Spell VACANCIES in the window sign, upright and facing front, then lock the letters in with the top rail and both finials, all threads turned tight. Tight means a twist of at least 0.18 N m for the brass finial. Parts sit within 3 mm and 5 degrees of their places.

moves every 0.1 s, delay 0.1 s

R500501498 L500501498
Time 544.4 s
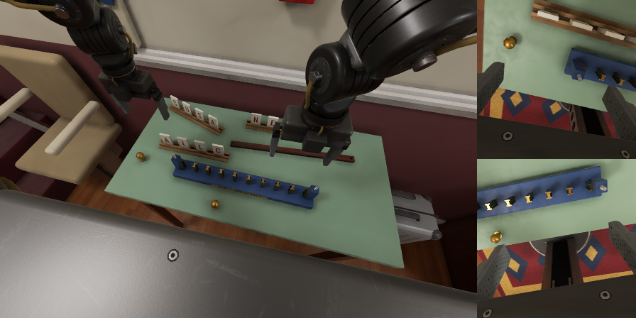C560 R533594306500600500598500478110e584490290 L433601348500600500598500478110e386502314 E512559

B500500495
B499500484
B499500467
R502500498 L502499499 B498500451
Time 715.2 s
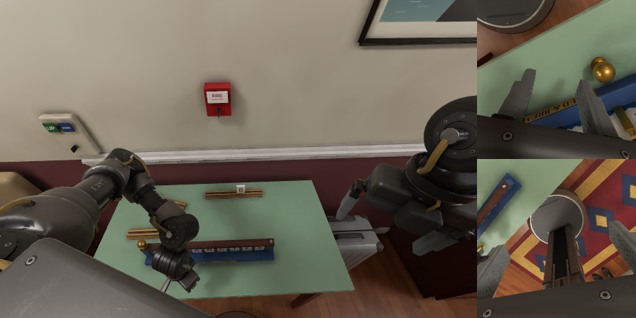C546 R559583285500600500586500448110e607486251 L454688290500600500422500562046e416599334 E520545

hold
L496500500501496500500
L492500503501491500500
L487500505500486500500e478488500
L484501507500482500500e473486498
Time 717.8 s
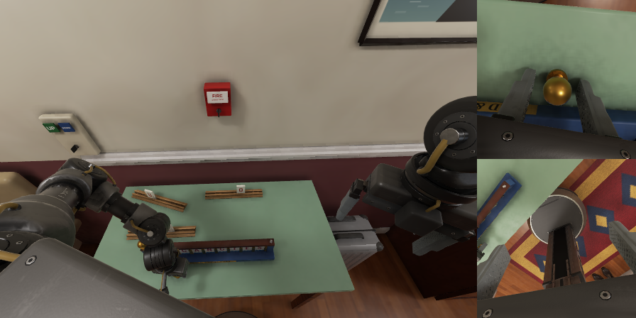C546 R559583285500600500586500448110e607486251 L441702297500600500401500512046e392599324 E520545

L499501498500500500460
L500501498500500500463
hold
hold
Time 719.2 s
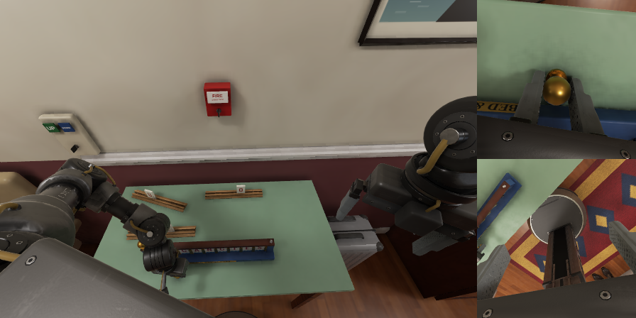C546 R559583285500600500586500448110e607486251 L441700297500600500401500512027e392598324 E520545

L525458504500489500500
L536465507500485501500
L542474509500481501500
L545483510500480501500
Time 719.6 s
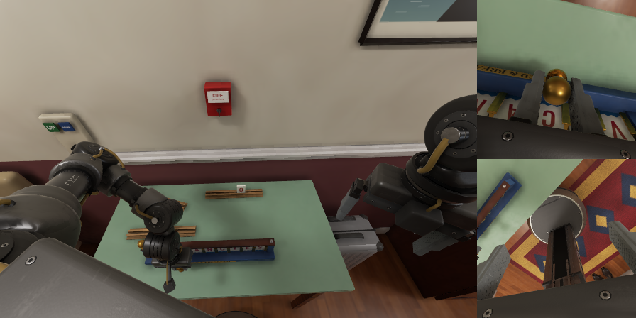C546 R559583285500600500586500448110e607485251 L450684299501600500400501498027e403591334 E520545

L546487510500479501500
L546489509500479500500
L546489508500479500500
L546488508500479500500e548480511
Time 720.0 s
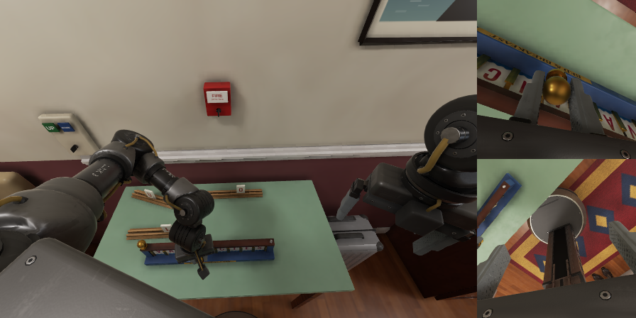C546 R559583285500600500586500448110e607485251 L467678303500600500404500470027e425588341 E520545

L546489509500480500500e549473510
L545489509500480500500
L545489509500479500500
L544489508500479500500
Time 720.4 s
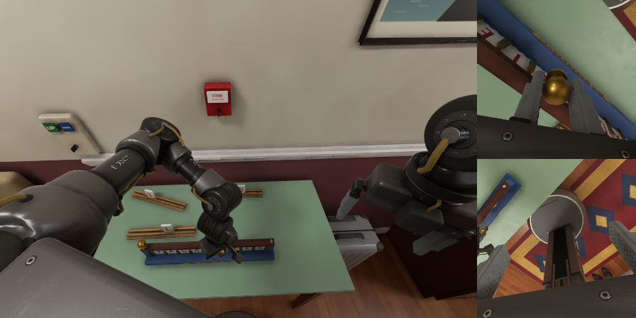C546 R559583285500600500586500448110e607485251 L485674307500600500416500445027e445580344 E520545

L544489509501479500500e538480499
L545489509501480500500e538478498
L545488510501480500500e533483496
L546489508500480499500e529492493
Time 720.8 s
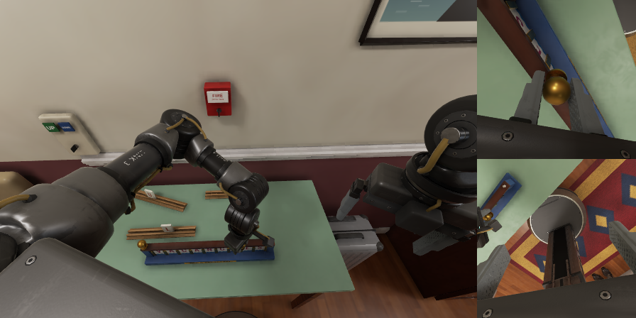C546 R559583285500600500586500448110e607485251 L503669311500600500435500424027e461574343 E520545

L545489509500479499500e528493492
L540490508500481499500
L535491507500484500500
L524494504500489500500
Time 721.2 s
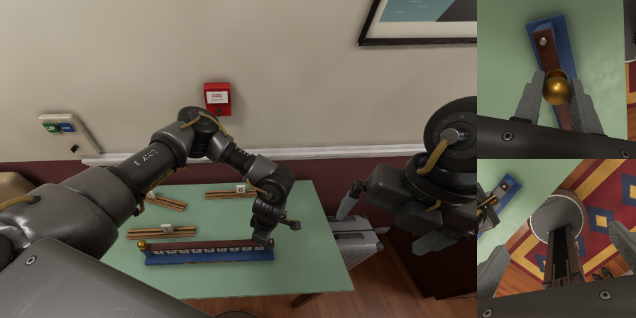C546 R559583285500600500586500448110e607486251 L521665315500600500459500409027e472571340 E520545

L514496502500493500500e513493496
L505500500e508492498
L502503499e507494498
Le503497499
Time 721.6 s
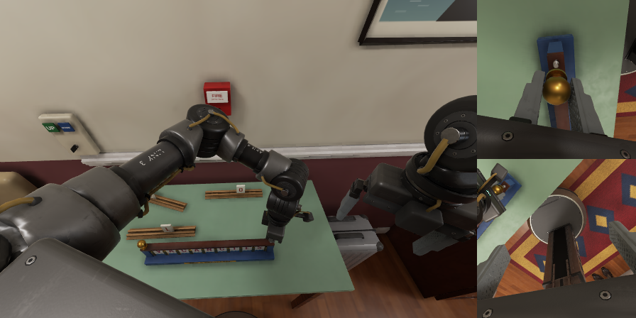C546 R559583285500600500586500448110e607485251 L528663316500600500469500405027e478568338 E520545

hold
L498500498
hold
hold
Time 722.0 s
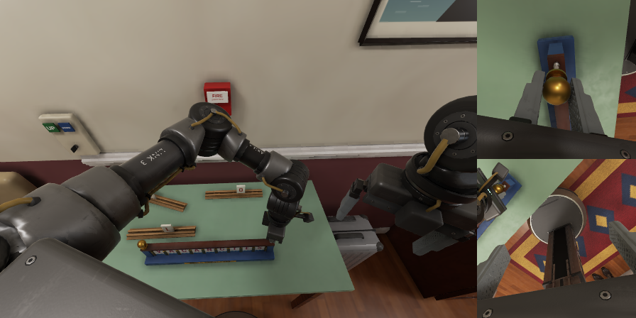C546 R559583285500600500586500448110e607485251 L528664316500600500469500405027e479567337 E520545

hold
hold
L499500498
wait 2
L499507498
L499514498
L498518498
L499515499
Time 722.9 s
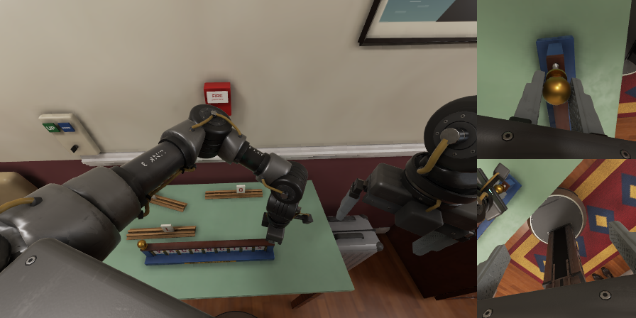C546 R559583285500600500586500448110e607485251 L528667316500600499469500405027e479569337 E520545

L499511499
L499508498
L499506498
L499506498
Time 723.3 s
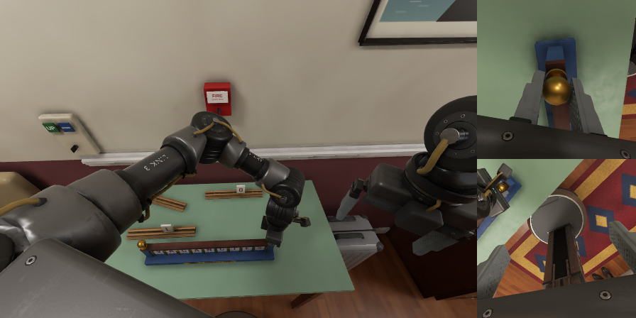C546 R559583285500600500586500448110e607485251 L528672316500600500469500405027e479573336 E520545

L500505499
L499505498
L499503498
hold
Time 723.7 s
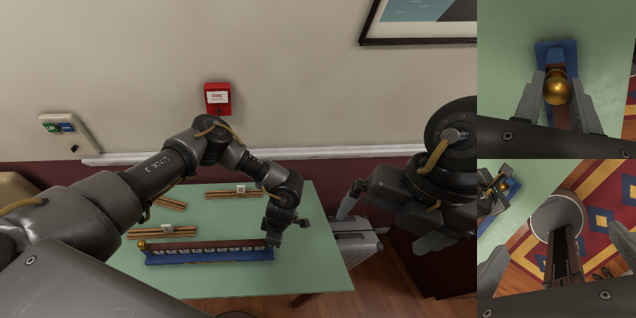C546 R559583285500600500586500448110e607485251 L528674316500600500469500405027e479575336 E520545

hold
L499502498501522500500
L499502498501545500500
L499502498501559500500e511484498
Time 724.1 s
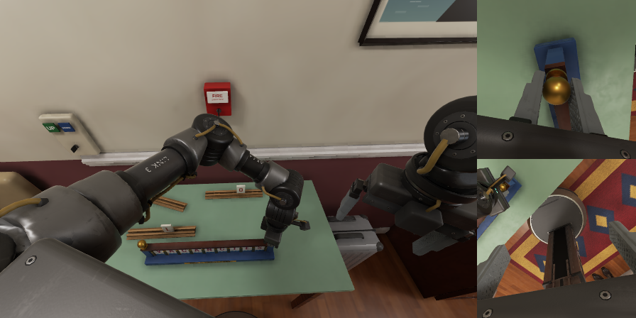C546 R559583285500600500586500448110e607486251 L528674316500600500454500411027e479574336 E520545

L499502498500561500500
L500502498500562500500
L500502498500562500500e505495498
L500502498500561500500
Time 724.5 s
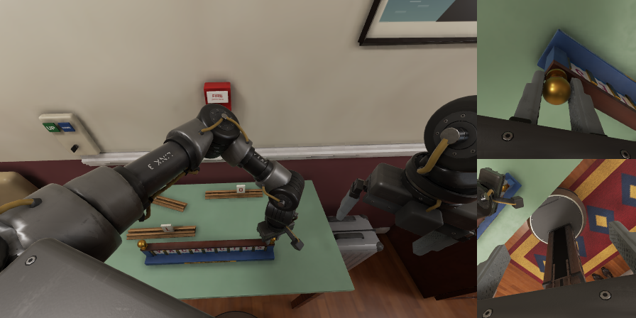C546 R559583285500600500586500448110e607485251 L528674317500600500403500474027e483567335 E520545

L500502498500560500500e501502499
L500502498500561500500e501504499
L500502498500561500500e499502500
L500502497500561500500e501502499
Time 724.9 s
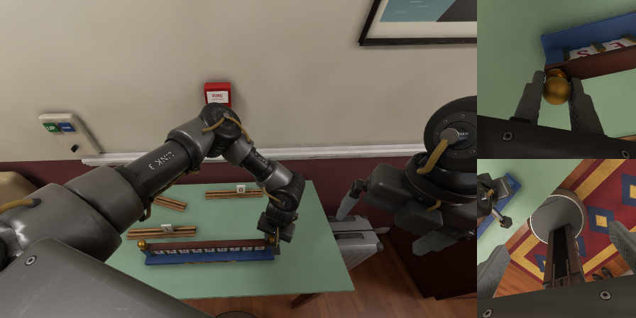C546 R559583285500600500586500448110e607486251 L528674317500600500415500553027e484567335 E520545

L500502497500560500500e501503499
L500502497500561500500e498505500
L500502497500561500500e498505500
L500502497500561500500
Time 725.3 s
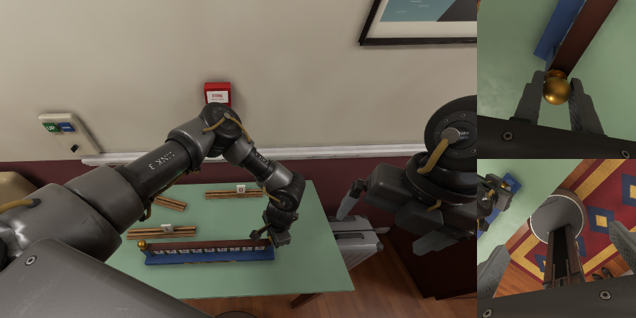C546 R559583285500600500586500448110e607485251 L528674316500600500481500598027e484566335 E520545

L499502497500561500500e499502500
L499502497500561500500e499503500
L499502497500560500500e499504500
L499502497500560500500e499502500
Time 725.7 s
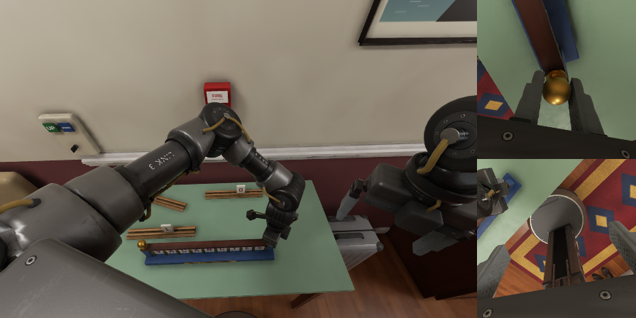C546 R559583285500600500586500448110e607485251 L528674316500600500559500580027e484566335 E520545

L499502497500561500500e501503499
L499502497500561500500
L499502497500558500500
L499502497500538500500
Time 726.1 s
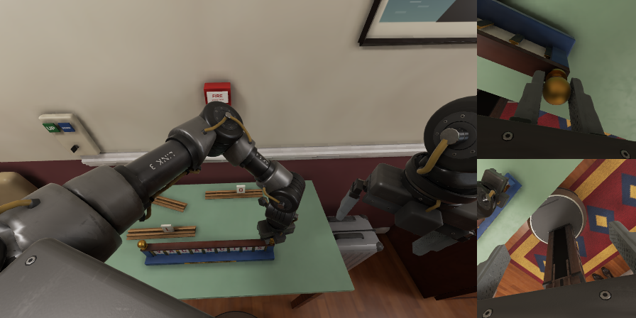C546 R559583285500600500586500448110e607486251 L528674316500600500599500511027e485566334 E520545

hold
hold
L499502497500501500500
hold
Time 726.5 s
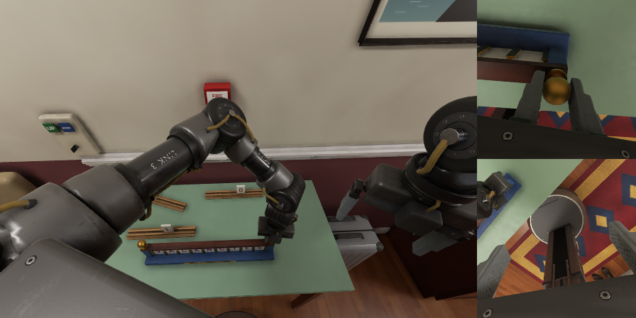C546 R559583285500600500586500448110e607486251 L528674316500600500599500489027e486563334 E520545

hold
L499502497499502500510
L499502497499500500500
L499502498500481500500
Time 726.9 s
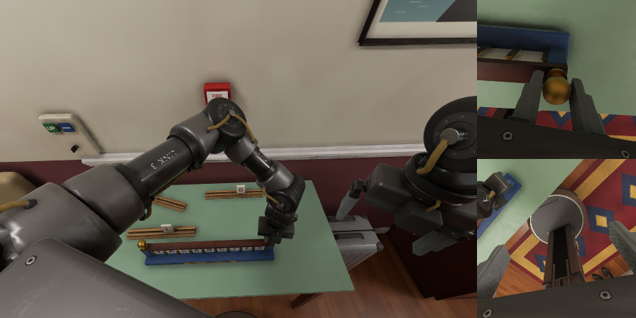C546 R559583285500600500586500448110e607486251 L528675316500600500599500486036e486563334 E520545

L499500499500459500500
L499500498500446500500
L499501499500444500500
L499501498500443500500
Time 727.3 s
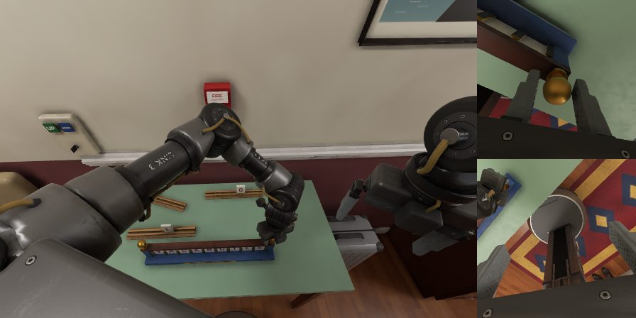C546 R559583285500600500586500448110e607486251 L528674316500600500592500539037e484567335 E520545

L499501499500443500500
L499501498500444500500
L499501498500443501500
L499500499500443501500
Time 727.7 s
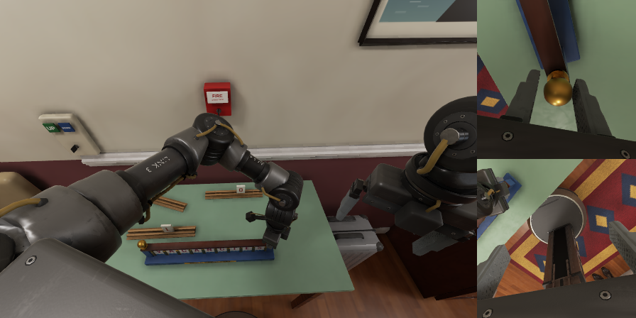C546 R559583285500600500586500448110e607485251 L528675316500600500538500593037e479574336 E520545

L499500498501443500500
L499501498501442500500
L499501498500443500500e499506499
L499501499500443500500e500501500
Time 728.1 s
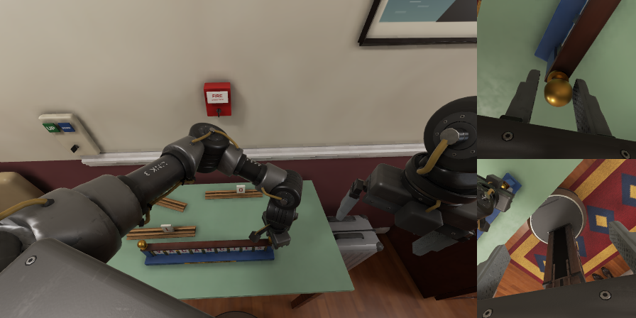C546 R559583285500600500586500448110e607486251 L528675316500600500462500592037e477580335 E520545

L500500499500443500500e502497500
L499500498500443500500e501501499
L499500498500442500500e503499499
L499500498500443500500e502502499
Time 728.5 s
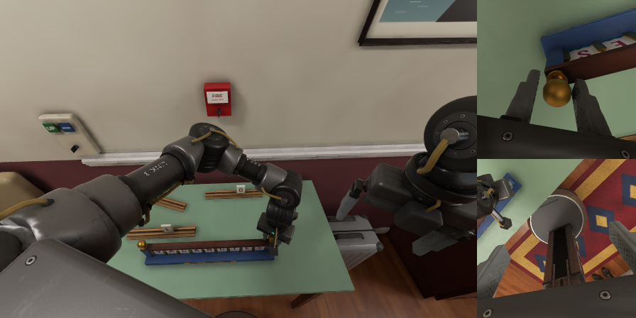C546 R559583285500600500586500448110e607486251 L528675316501600500408501538037e476580335 E520545

L499500499500444500500e503500499
L499500499500443500500e502501499
L499500499500443500500e503499499
L499501498500442500500e502501499
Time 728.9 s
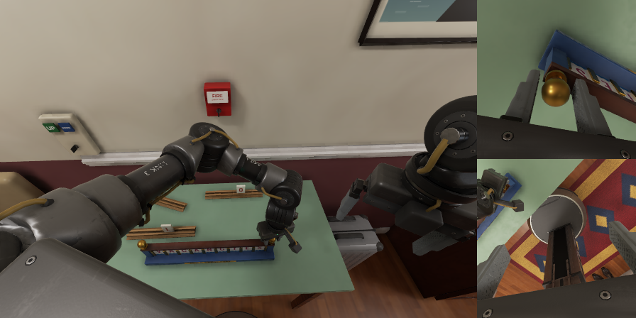C546 R559583285500600500586500448110e607485251 L528674316501600500407501463037e477580335 E520545

L499501498500443500500
L499501498500444500500e501502499
L499500498499443500500e500500500
L499500499500443500500e502496500
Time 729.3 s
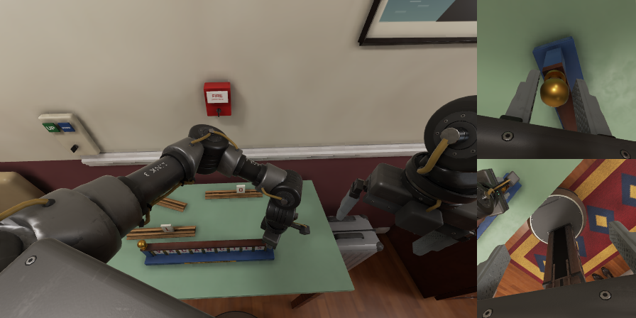C546 R559583285500600500586500448110e607485251 L528675316500600500460500408037e476581335 E520545

L499500498500443500500e500501500
L499500499500443500500e501499500
L499500498500447500463
L499500499500467500500
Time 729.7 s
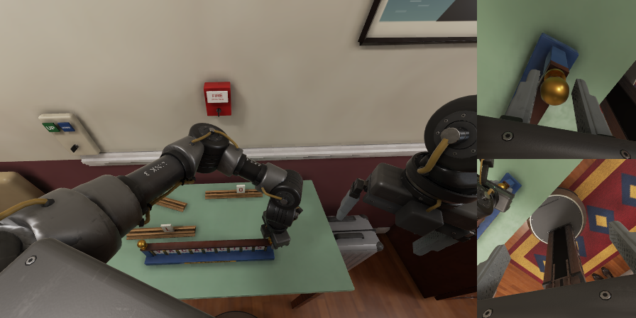C546 R559583285500600500586500448110e607485251 L528674316500600500536500407037e476580335 E520545

L499501498500492500500
L499501498500522500500e504492501
L500501497500544500500
L500501497500556500500
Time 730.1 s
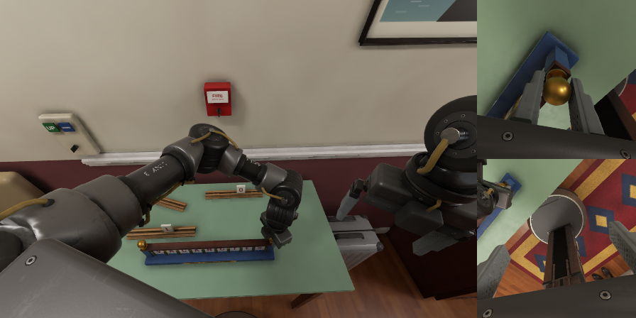C546 R559583285500600500586500448110e607485251 L528674316500600500537500407027e477580335 E520545

L500501497500558500500
L500501497500558500500e510485499
L500501497500558500500
L500501497500558500500
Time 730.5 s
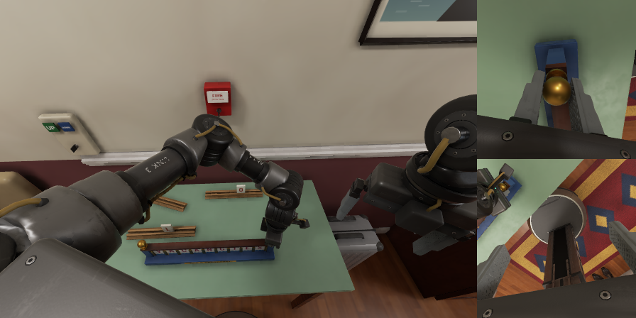C546 R559583285500600500586500448110e607485251 L528674316500600500460500408027e479575336 E520545

L500501497500558500500
L500501497500558500500e511484497
L500501496500558500500e509489497
L499501496501558500500e505495498
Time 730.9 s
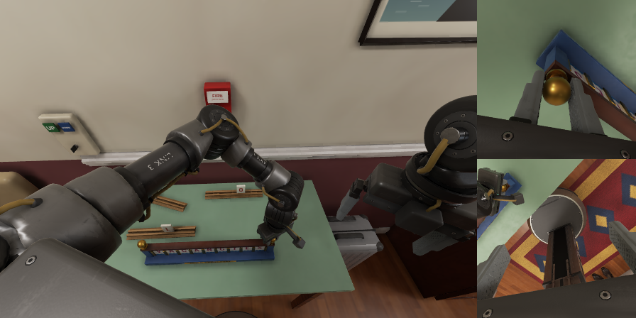C546 R559583285500600500586500448110e607485251 L528675316500600500407500463027e483568335 E520545

L499501496501558500500e501503499
L499501496500558500500e501504499
L499501496500559500500e499503500
L499501496500559500500e499504500
